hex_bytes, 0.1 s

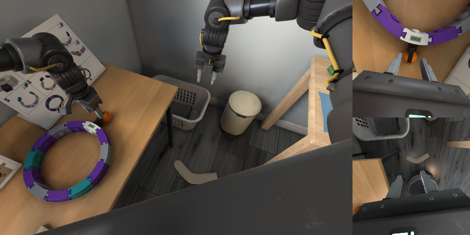R 127 527 518, 0 100 0, 97 0 -25, 48. L -329 569 378, 0 100 0, -90 0 44, 48. Head -16 58. Camera 656, 0 85 53, 100 0 0

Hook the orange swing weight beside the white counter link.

8008008008008008009107DD807751800800800913800800
